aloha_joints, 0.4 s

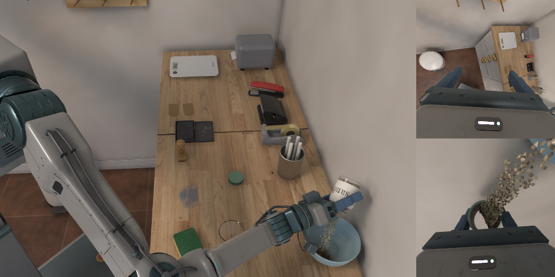R joints -16 64 82 -79 -37 102, 553 -770 201, 86 -46 20, 46 56 -69, 59. L joints 24 105 135 98 -68 -102, 434 381 451, 55 -11 -83, 41 -83 38, 110. Torso joints 836. Camera -119 -891 957, 54 48 -69, 67 -75 0
[0.417, 1.835, 2.354, 1.715, -1.186, -1.787, 1.00, -0.277, 1.119, 1.425, -1.382, -0.644, 1.787, 0.54, 0.836]

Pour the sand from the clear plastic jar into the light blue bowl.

[0.420, 1.828, 2.354, 1.713, -1.193, -1.786, 1.00, -0.278, 1.129, 1.409, -1.467, -0.716, 2.066, 0.45, 0.836]
